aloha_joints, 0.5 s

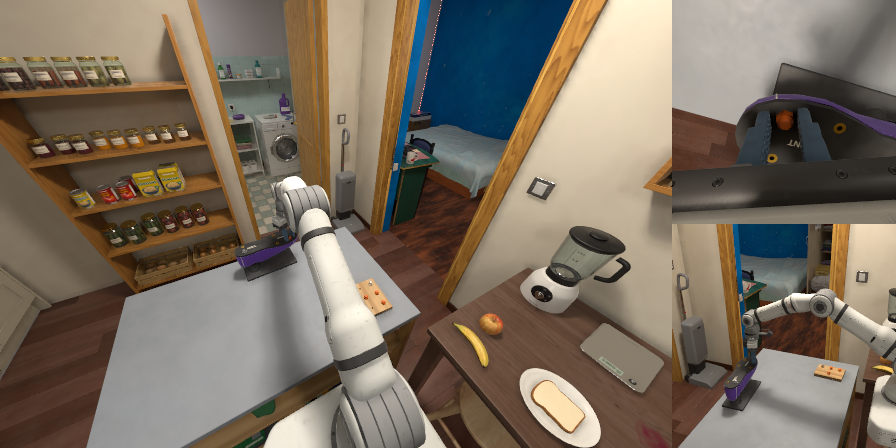R joints 4 57 60 0 64 152, 761 -43 150, 0 0 -100, -41 91 0, 25. Torso joints 606. Base. Camera 1 111 791, 71 -36 -61, -45 -89 0
[0.063, 0.988, 1.047, 0.004, 1.110, 2.658, 0.23, 0.606, 0.000, 0.000, 0.000]

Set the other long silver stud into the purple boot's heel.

[0.071, 0.936, 1.066, 0.003, 1.145, 2.574, 0.23, 0.606, 0.000, 0.000, 0.000]
